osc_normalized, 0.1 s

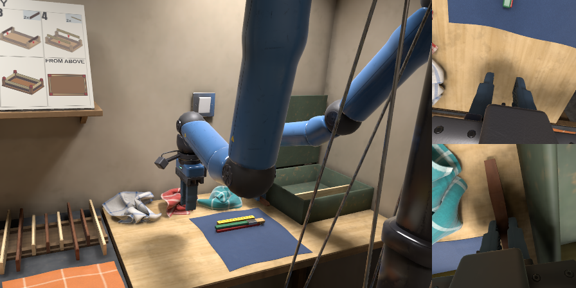R 577 -137 35, 1 -5 -100, -6 -100 5, 15. L 446 198 117, 0 0 -100, -100 4 0, 30. Base. Camera -424 577 549, 85 -45 -26, -45 -89 5

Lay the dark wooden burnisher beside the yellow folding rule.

[-0.025, 0.037, 0.043, 0.015, 0.002, 0.074, 1.00, 0.000, 0.000, 0.000, 0.000, 0.000, 0.000, 0.36, 0.000, 0.000, 0.000]
